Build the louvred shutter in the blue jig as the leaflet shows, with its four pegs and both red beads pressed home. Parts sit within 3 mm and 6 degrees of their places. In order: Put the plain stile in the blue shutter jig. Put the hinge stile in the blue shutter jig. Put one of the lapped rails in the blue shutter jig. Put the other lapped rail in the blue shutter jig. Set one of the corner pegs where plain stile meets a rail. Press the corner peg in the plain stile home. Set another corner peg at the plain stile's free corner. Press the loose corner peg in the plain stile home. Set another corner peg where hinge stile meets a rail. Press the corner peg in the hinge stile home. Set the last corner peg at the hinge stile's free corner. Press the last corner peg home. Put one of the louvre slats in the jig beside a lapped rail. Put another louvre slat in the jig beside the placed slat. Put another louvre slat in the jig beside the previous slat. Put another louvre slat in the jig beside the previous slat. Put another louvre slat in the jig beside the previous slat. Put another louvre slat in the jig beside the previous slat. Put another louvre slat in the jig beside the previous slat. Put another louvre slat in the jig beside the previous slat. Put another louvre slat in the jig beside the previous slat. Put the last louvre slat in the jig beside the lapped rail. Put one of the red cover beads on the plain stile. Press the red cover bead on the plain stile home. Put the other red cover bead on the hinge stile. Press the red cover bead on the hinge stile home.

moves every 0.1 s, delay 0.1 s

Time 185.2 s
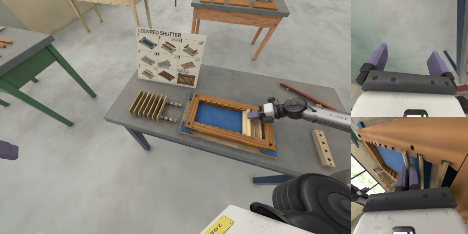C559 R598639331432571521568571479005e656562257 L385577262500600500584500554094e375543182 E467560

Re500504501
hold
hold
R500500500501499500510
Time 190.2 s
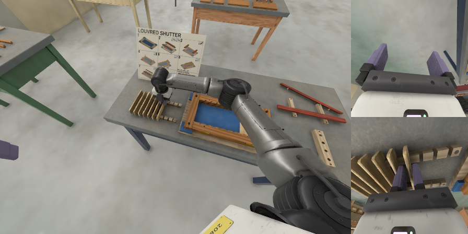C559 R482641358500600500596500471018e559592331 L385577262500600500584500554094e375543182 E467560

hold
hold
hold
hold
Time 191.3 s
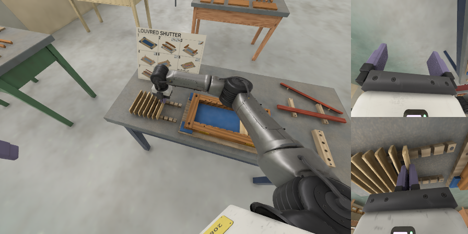C559 R482636358500600500596500471005e560589332 L385577262500600500584500554094e375543182 E467560

R540481491501500504500
R550489489501500507500
R553495488502500510500
R555499487503500511500
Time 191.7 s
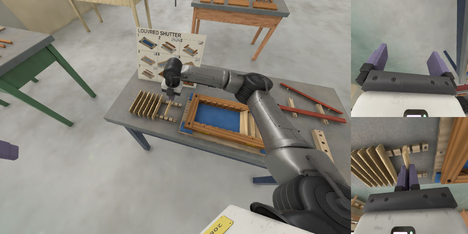C559 R497627355494600502595507471005e579586332 L385577262500600500584500554094e375543182 E467560

R555500487503500511500
R555500488503499512500
R555500488503499512500
R555500487503500512500
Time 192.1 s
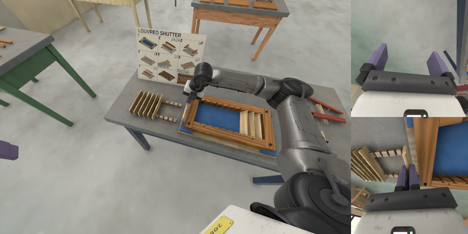C559 R520626349477597507593524472005e609585322 L385577262500600500584500554094e375543182 E467560

R555501487503500512500
R555500488503500512500
R555499488503500512500
R555499488503500512500
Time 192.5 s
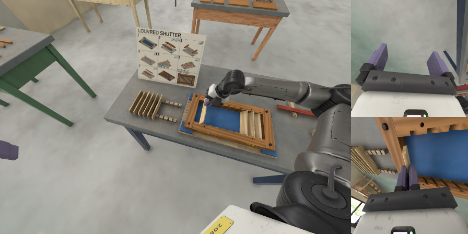C559 R543626344461591512587541474005e634574303 L385577262500600500584500554094e375543182 E467560

R555500488504500512500e532463447
R555500488504500512500e526469448
R554499488503500512500e523477447
R555499488503500512500e518486450
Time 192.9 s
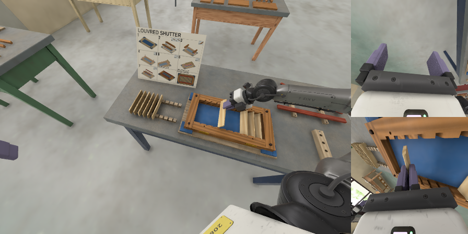C559 R566626338446582517579557476005e648559280 L385577262500600500584500554094e375543182 E467560

R554501488503500510500e516500451
R549504489503500508500
R542509490502499505500
R529513494501499503500
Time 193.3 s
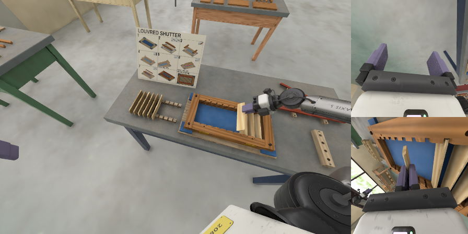C559 R589627333434573521569569478005e655557260 L385577262500600500584500554094e375543182 E467560

R515514497
R505509499
R501503500
hold
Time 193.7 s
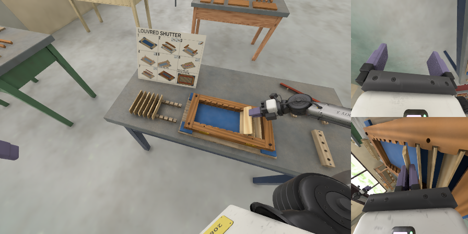C559 R597632331432570521567571480005e656560256 L385577262500600500584500554094e375543182 E467560

hold
hold
R496505502
R492510503
R487514504
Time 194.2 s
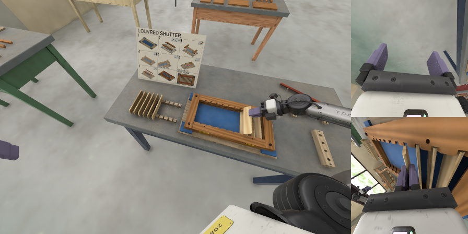C559 R596632332432571521568571480005e656560257 L385577262500600500584500554094e375543182 E467560

R484516505
R485516505
R488512504
R494507502
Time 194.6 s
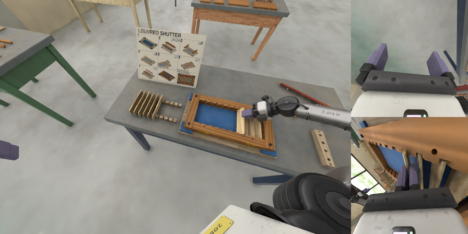C559 R590639334432571521568571480005e655562264 L385577262500600500584500554094e375543182 E467560

hold
hold
R500500500500500500510
R500500500500500500508
hold
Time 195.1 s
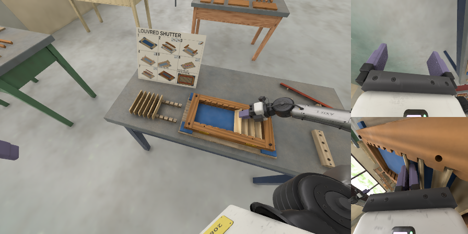C559 R589640334432571521568571480005e654563266 L385577262500600500584500554094e375543182 E467560

hold
R501499500
R505495499
R508490497
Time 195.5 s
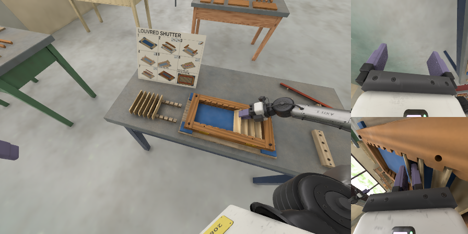C559 R589640334432571521568571480013e654563266 L385577262500600500584500554094e375543182 E467560

R502485498
R490484501500500499500
R472488506500500497500e495492516
R457493510499500495505e490495531
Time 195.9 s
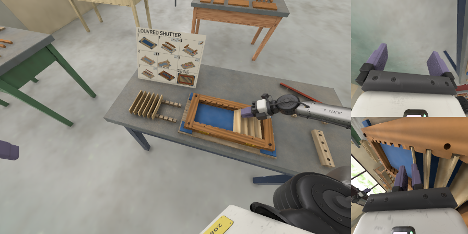C559 R588634334433571521568570479013e655560263 L385577262500600500584500554094e375543182 E467560

R448496512498500493500
R446498512497500491500
R445498511496500489500
R445498512496500488500
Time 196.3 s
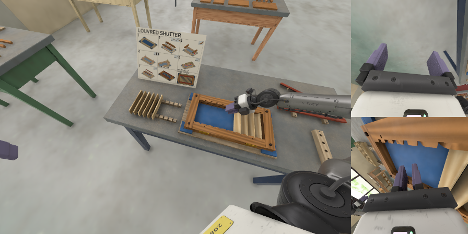C559 R567633339442579518576561478018e649559279 L385577262500600500584500554094e375543182 E467560

R445497513497501488500
R446497513497501488500
R446497513497501488500
R446497512496500488500e452529547
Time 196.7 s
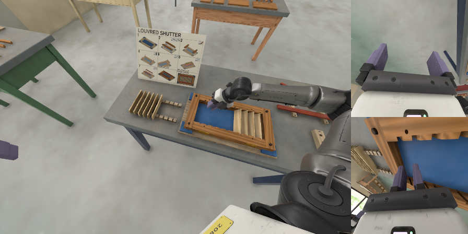C559 R544631344457589513585545474018e637572299 L385577262500600500584500554094e375543182 E467560

R446497512496500489500e444524545
R446497513497500488500
R446498512497500488500
R445497511497500488500
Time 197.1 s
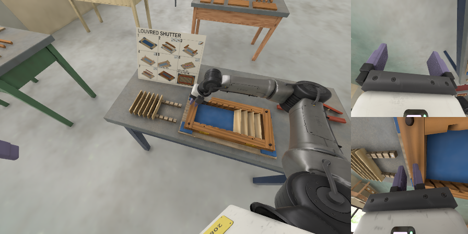C559 R521631350473596508592529472018e615584318 L385577262500600500584500554094e375543182 E467560

R446497511497500488500
R446497512497500488500
R446497512497500489500
R447498512497500490500
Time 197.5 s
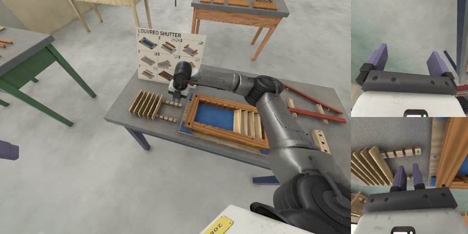C559 R498629355490599503595511471018e585588330 L385577262500600500584500554094e375543182 E467560

R450503511498500493500
R456509510499500495500
R469513507
R483513504500500499500
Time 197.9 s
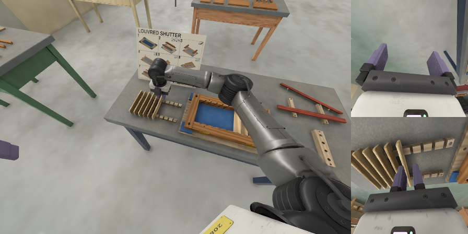C559 R478631359500600500596500471018e558587332 L385577262500600500584500554094e375543182 E467560

R494510502
hold
hold
hold
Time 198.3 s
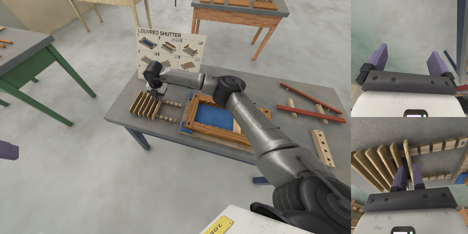C559 R475634360500600500596500471018e552589331 L385577262500600500584500554094e375543182 E467560

hold
R501504501
R500508501
R500512501
R499514500499500499500
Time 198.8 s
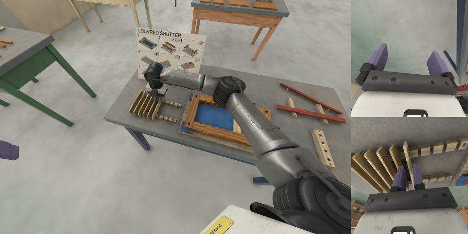C559 R475636360500600500596500471018e552589331 L385577262500600500584500554094e375543182 E467560

R500514500
R500511500
R501507501
R500502500
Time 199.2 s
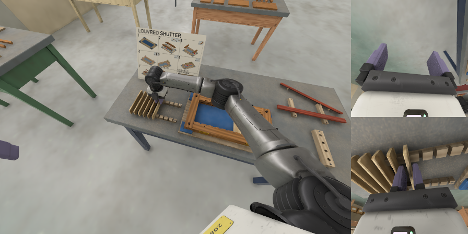C559 R475641360501600499596499471018e551592331 L385577262500600500584500554094e375543182 E467560

hold
R500499500501500500482
hold
hold
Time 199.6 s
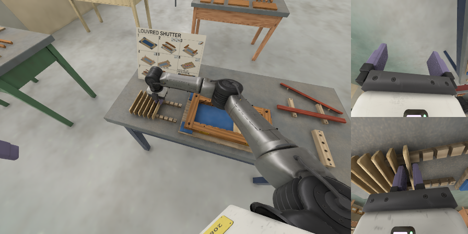C559 R475642360501600500596499471018e551592331 L385577262500600500584500554094e375543182 E467560

hold
hold
hold
hold
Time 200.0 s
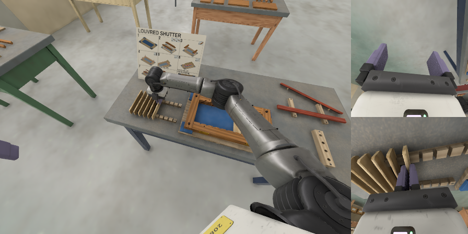C559 R475642360501600500596499471005e551592331 L385577262500600500584500554094e375543182 E467560

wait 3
R500493500
R500485500
R504475499
R512471497500500501500
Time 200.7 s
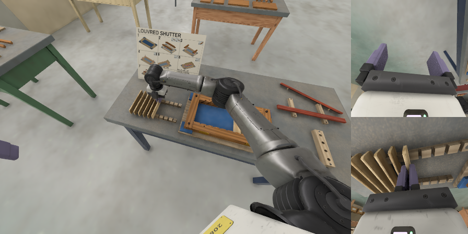C559 R475637360501600500596499471005e551590331 L385577262500600500584500554094e375543182 E467560

R526473494500500503500e534487506
R539481492501500505500
R549489489501500507500
R553494487502500509500
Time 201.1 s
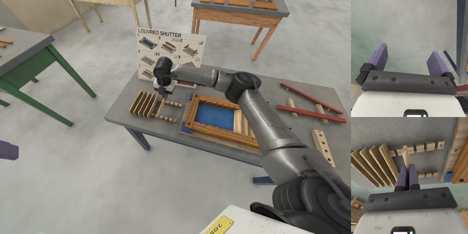C559 R487627357495600502596505471005e564586333 L385577262500600500584500554094e375543182 E467560

R555499487503500511500
R555500488503500512500
R555501488503500512500
R555500488503500512500
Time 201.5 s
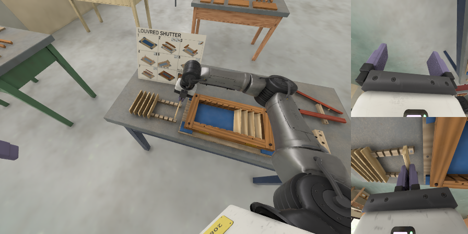C559 R510626352480598507593521472005e594586328 L385577262500600500584500554094e375543182 E467560

R555500488503500512500
R555500488503500512500
R554500488503500512500
R554500488503500512500
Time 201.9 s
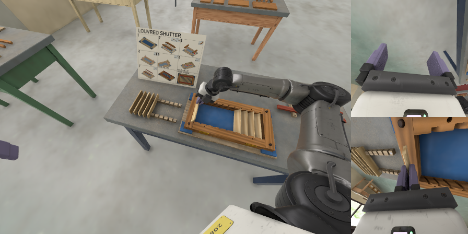C559 R533626347463592512588539473005e622581313 L385577262500600500584500554094e375543182 E467560

R554500488504500512500
R554499488504499512500
R554499488503499512500e532464449
R555499488503500512500e526469449
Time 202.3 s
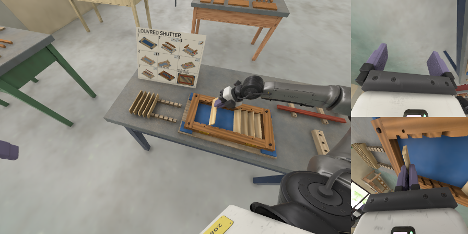C559 R556626342448584516580555476005e642566292 L385577262500600500584500554094e375543182 E467560

R555499488503501512500e522477449
R554501488503500511500e519488451
R549505489503499508500
R541509491502499505500
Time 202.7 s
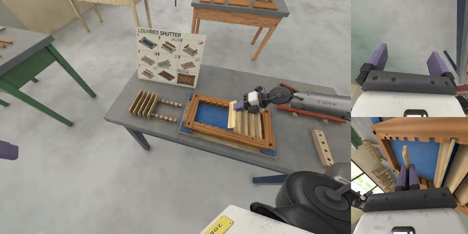C559 R579626336435573520570568478005e652556271 L385577262500600500584500554094e375543182 E467560

R527513494
R515513497500500501500
R505509499
hold
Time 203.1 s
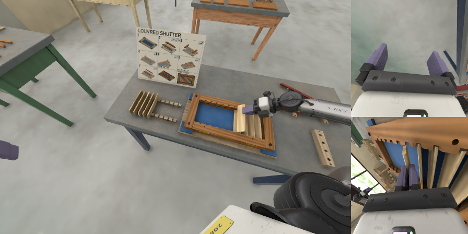C559 R589631334432571521568571479005e655558262 L385577262500600500584500554094e375543182 E467560

hold
hold
hold
R496504501
R491509503501500500500
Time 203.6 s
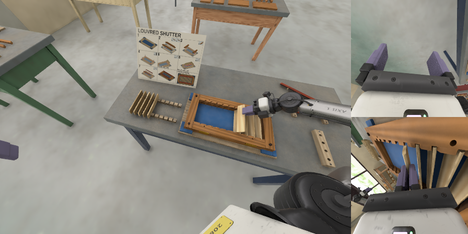C559 R589631334432571521568571479005e655558262 L385577262500600500584500554094e375543182 E467560

R486514504
R484516505
R485516504
R488513504
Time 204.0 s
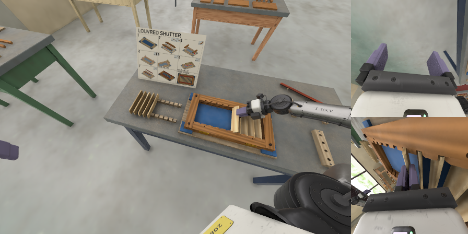C559 R583637336432571521568571480005e653560268 L385577262500600500584500554094e375543182 E467560

R493507502
hold
hold
hold
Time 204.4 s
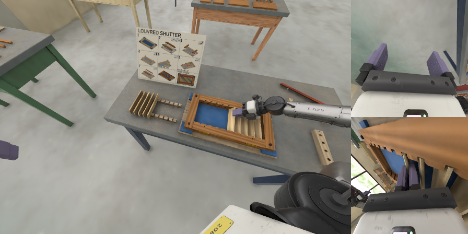C559 R581640337432571521568571480005e652562272 L385577262500600500584500554094e375543182 E467560

R500500500500500500510
R500500500500500500508
hold
hold
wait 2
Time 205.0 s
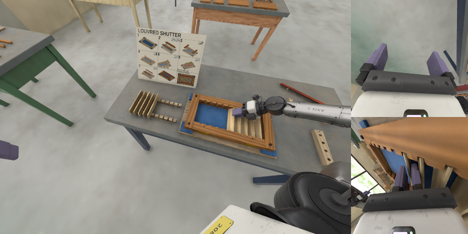C559 R581640337433571521568571480013e652562272 L385577262500600500584500554094e375543182 E467560

R501499500
R505495499
R507490498
R502486499
R491484501499500499500
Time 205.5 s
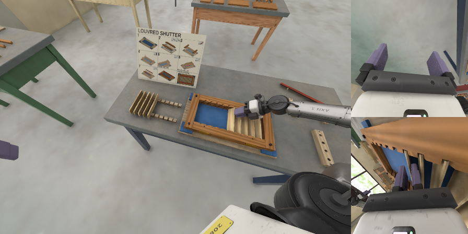C559 R582637336433571522568571480013e653561270 L385577262500600500584500554094e375543182 E467560

R473488505499500498500e493497517
R458493509499500496505e489501529
R449497511498500493500
R447498512497500490500
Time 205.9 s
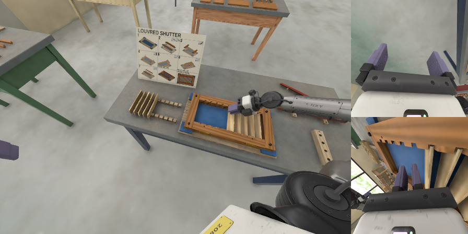C559 R570633339436574520571567479013e651559276 L385577262500600500584500554094e375543182 E467560

R446498512496500489500
R446497513496501488500
R447497513497501488500
R447497513497500488500
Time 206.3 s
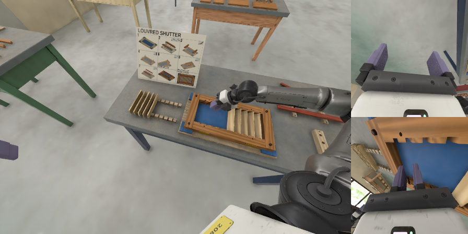C559 R547632344449585516581553476018e641569295 L385577262500600500584500554094e375543182 E467560

R446498512497500488500e452530546
R445497512497500488500
R446497512497500488500
R447497512496500488500
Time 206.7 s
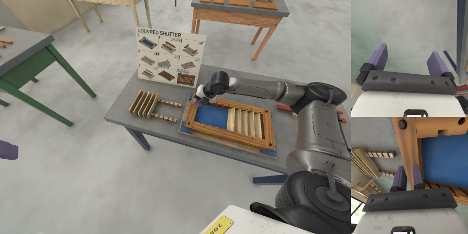C559 R525631349464593511589537474018e621582314 L385577262500600500584500554094e375543182 E467560

R447497512496500488500
R446497511496500489500
R446497511497500489500
R447497511497500488500
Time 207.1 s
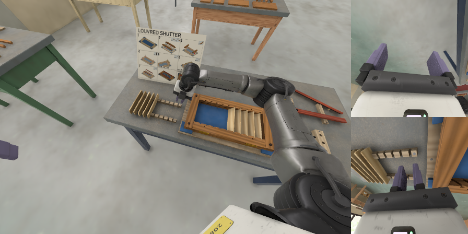C559 R502630354480598505594520472018e593587328 L385577262500600500584500554094e375543182 E467560

R447497512497500488500
R447499512497500490500
R450503511498500493500
R456508509499500495500
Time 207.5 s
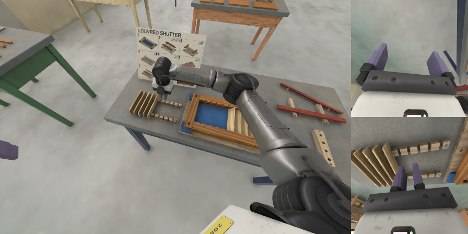C559 R480629359496600501596504471018e563586333 L385577262500600500584500554094e375543182 E467560

R470513507500500497500
R483513505
R494510503
hold
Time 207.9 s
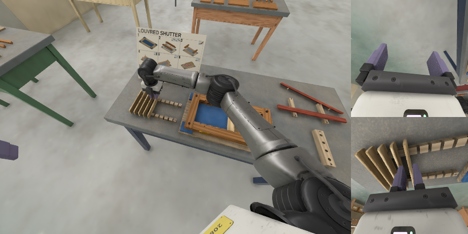C559 R468633362500600500596500471018e544587331 L385577262500600500584500554094e375543182 E467560

hold
hold
hold
R501504500
R500508501
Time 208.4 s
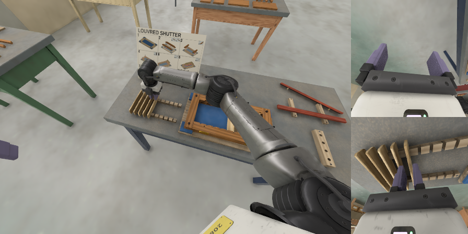C559 R468634362500600500596500471018e544587330 L385577262500600500584500554094e375543182 E467560

R500513501500500499500
R500515500
R500514500
R500511500
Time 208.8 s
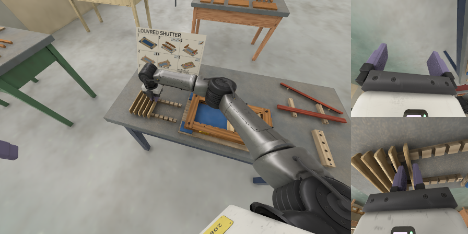C559 R468639362501600500596499471018e543589330 L385577262500600500584500554094e375543182 E467560

R500506500500501500500
hold
hold
R500499500500500500482
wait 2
